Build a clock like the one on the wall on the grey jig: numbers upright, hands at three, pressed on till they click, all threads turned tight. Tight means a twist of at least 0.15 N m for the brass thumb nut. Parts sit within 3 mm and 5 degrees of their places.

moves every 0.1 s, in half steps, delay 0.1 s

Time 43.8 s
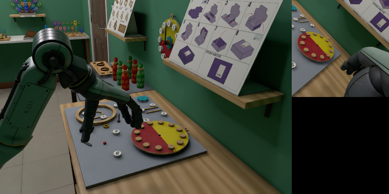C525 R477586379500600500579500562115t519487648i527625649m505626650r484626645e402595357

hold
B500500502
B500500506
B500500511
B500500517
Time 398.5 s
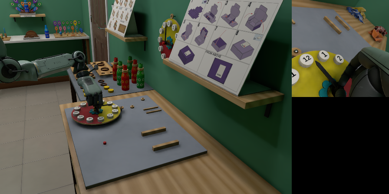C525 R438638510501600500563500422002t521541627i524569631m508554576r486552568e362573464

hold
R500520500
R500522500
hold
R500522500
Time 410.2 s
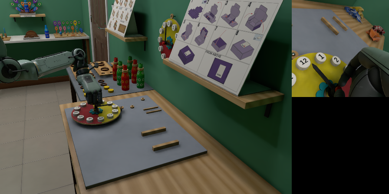C525 R438635509500600500561500421002t522539629i525568631m508553579r486551570e362573464

Rt500496500m500499507r500499506
Rt500499500m500500507r500498507
Rt500502500m500500507r500499506
Rr500499504
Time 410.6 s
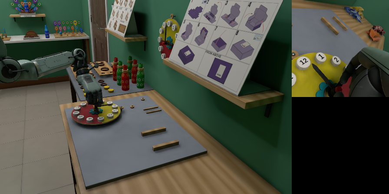C525 R438635509500600500561500421010t522535629i524576631m508552584r486549575e362573464

R500498500t500501500m500500503
R500490500
R500482500r500500501
hold
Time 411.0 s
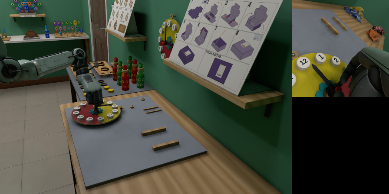C525 R438633509500600500561500421009t522537629i524576631m508552589r486548579e362573464

hold
hold
Rt500503500i500496500m500500501
Rt500504500i501494500
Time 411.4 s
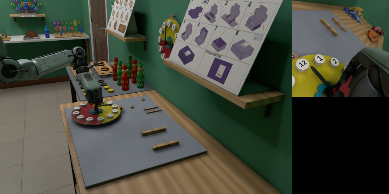C525 R438633509500600500561500421008t522537629i524576631m508552589r486548580e362573464

R499500502
Ri501494500
Rt500501500i500495500
Rt500502500i500495500
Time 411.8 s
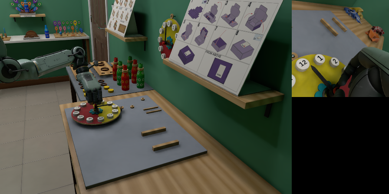C525 R438633509500600500561500421001t522541629i525569631m508552590r486548580e362573464

Rt500503500i501494500
Rt500504500
Rt500505500
Rt500505500
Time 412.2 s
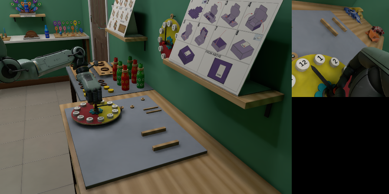C525 R438633509500600500561500421000t522544629i526562631m508552590r486548580e362573464

R500504500t500505500
R500510500t500505499
R500516500t500502498i500497498m500500498r500500498
R500520500m500500496r500500497
